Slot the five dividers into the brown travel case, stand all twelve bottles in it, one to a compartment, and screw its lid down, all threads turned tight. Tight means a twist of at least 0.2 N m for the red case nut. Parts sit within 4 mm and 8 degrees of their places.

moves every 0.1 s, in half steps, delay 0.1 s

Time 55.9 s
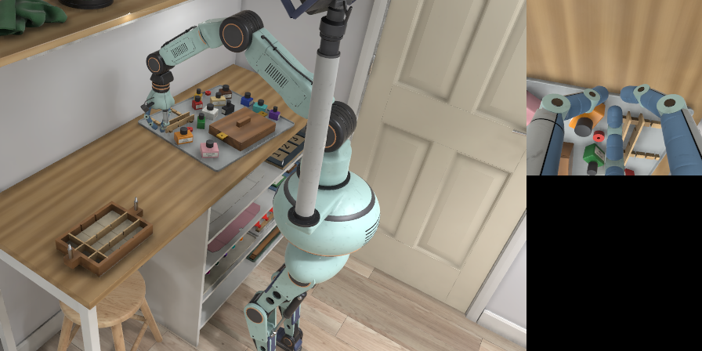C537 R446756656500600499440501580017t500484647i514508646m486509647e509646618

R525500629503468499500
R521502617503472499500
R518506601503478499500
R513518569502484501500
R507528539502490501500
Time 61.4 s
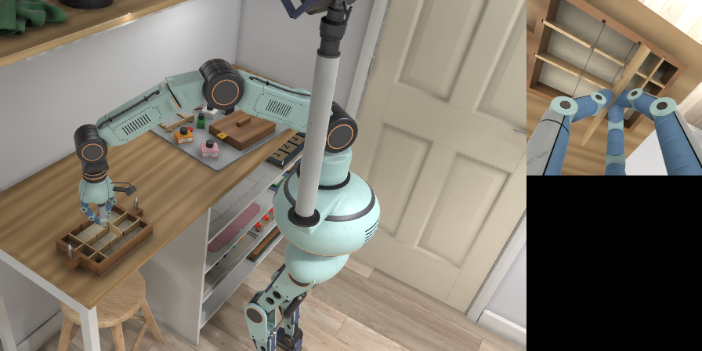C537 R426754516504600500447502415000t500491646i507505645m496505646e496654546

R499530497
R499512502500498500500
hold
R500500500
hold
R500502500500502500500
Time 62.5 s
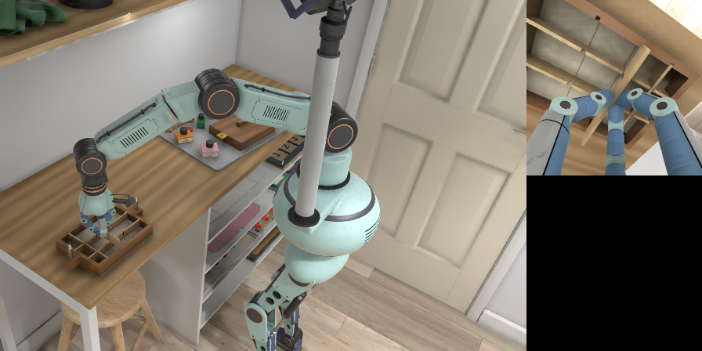C537 R426760516505600502447504415000t500491646i507505645m496505646e495659545

R499504497
R497502497500498500500
R497502497500496500500t500517490m517488486
R499502497
R499502497500498500500
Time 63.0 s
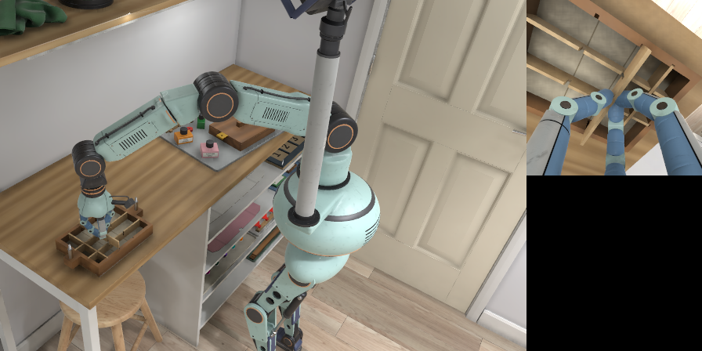C537 R426761515505600502449505414000t500491646i506505645m496505645e494660544

R498502499500498500500t500517491m517488487
R498504499500502500500
R497506501501506503500
Rt500517490
R502502501503500503500
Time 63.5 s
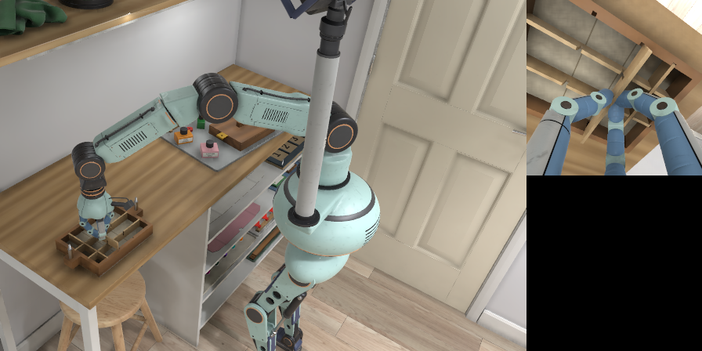C537 R425762515504600503447504415000t500491647i506505645m496505645e494661544

R503502503503500503500
R503502503501500503500
R503502503501500503500
R504502501501500503500
R502500501
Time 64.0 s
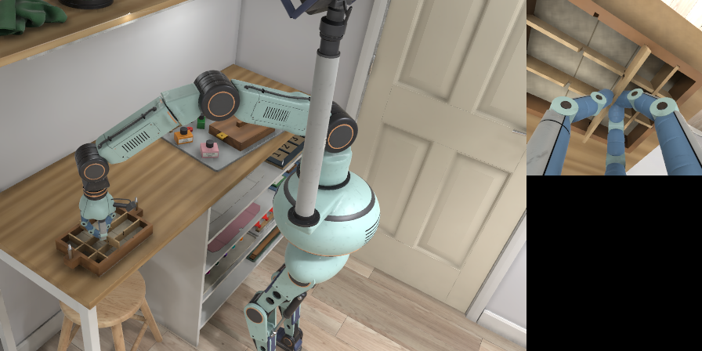C537 R426762516502600504447504415000t500491647i506505645m496505645e495658544

hold
R500500500
R498502499
hold
R498500499
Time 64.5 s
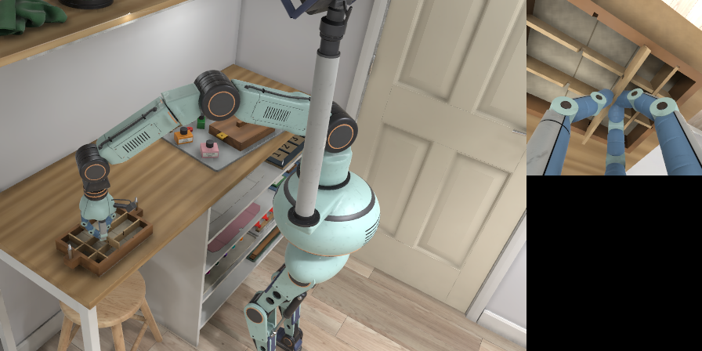C537 R426763516502600504447504415000t500491647i506505645m496505645e495659544

hold
hold
hold
R500504500
R500510500
R500512500
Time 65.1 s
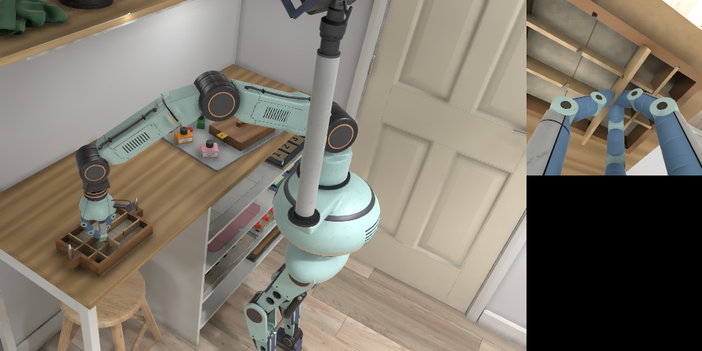C537 R426763516502600504447504415000t500491647i506505645m496505645e495659544

R500512500
R500510500
R498510499
R500510500
R500510500
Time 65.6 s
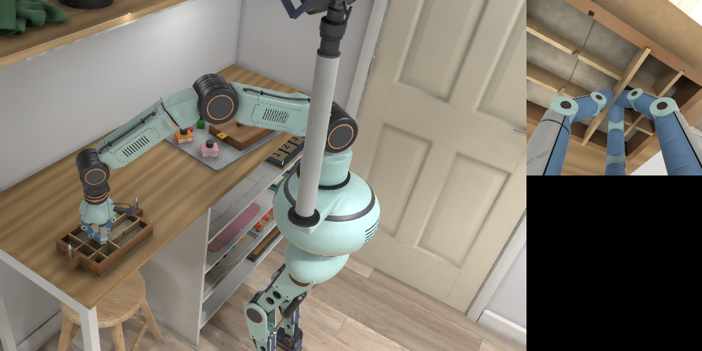C537 R426766516502600504447504415000t500491647i507505645m496505645e495661543

R500512500
R500510500t500513493i487491491m513490490
Rt500504498i496497497m505497497
R500502500t500499500i501501500m499501500
Rt500497500i503502500m497502500
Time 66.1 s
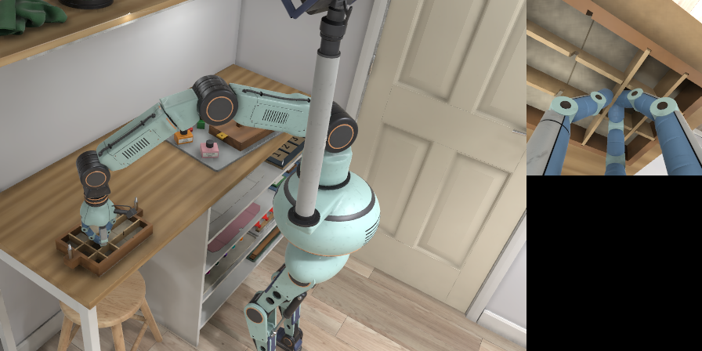C537 R426767516502600504447504415002t500490647i507506645m495506646e494662543

Rt500496500i503502500m496502500
Ri502501500
Rm496502501
R500500500t500497500i504501502m492503502
R500484500i507502502m490503502
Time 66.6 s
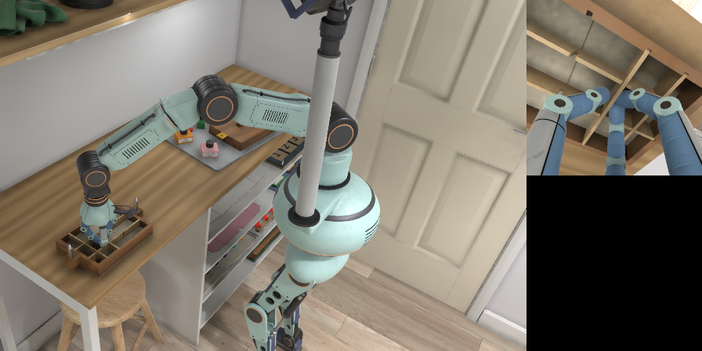C537 R426767516501600504447504415007t500485647i508507644m494507645e494662543

R500466500i508502503m488503503
R500460500m493501502
R502464501i502500501m499500501
R502480501m502499500
R500492500m502499499
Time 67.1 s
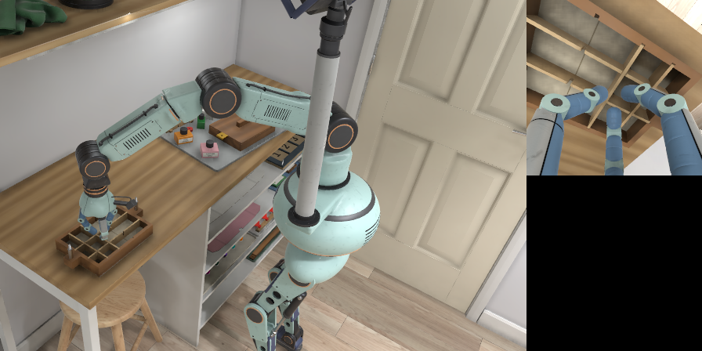C537 R426759516501600504447504415019t500483647i515508647m484509647e496656544

hold
Ri499500500
hold
B500495500
B500488500
B501480500
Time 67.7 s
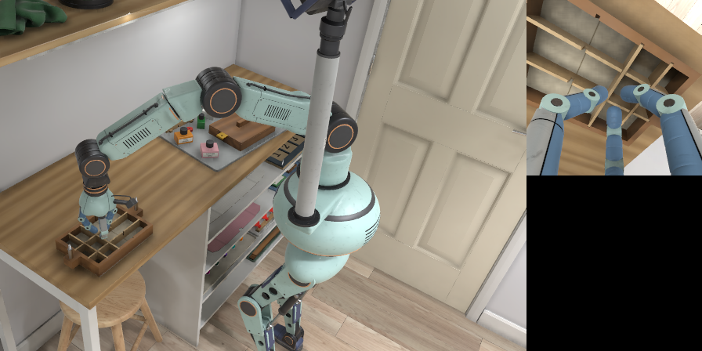C537 R426759516502600504447505415017t500483647i514508647m485508646e497656546

B501474500
B501470500
B501471499
B501474499
B500479500
